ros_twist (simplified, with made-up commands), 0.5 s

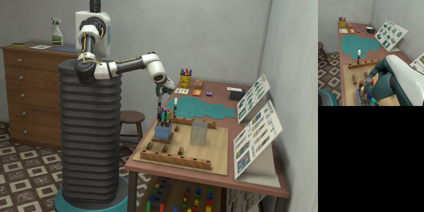R 401 -312 262, -21 42 -88, 74 66 14, 4, tips 16 33 124, 16 59 125, 7 46 63, -10 42 56, -22 42 51. Base. Camera 411 -1879 731, -1 95 -32, 100 3 7

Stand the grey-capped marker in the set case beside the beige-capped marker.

twist: {linear: {x: 0.010, y: -0.002, z: -0.021}, angular: {x: 0.01, y: 0.00, z: 0.00}}
gripper: {position: 0.000}
thumb: {thumb_x: 0.000, thumb_y: 0.000, thumb_z: 0.000}
index: {index_x: 0.000, index_y: 0.000, index_z: 0.000}
middle: {middle_x: 0.000, middle_y: 0.000, middle_z: 0.000}
ring: {ring_x: 0.000, ring_y: 0.000, ring_z: 0.000}
little: {little_x: 0.000, little_y: 0.000, little_z: 0.000}
cmd_vel: {linear: {x: 0.000, y: 0.000}, angular: {z: 0.000}}
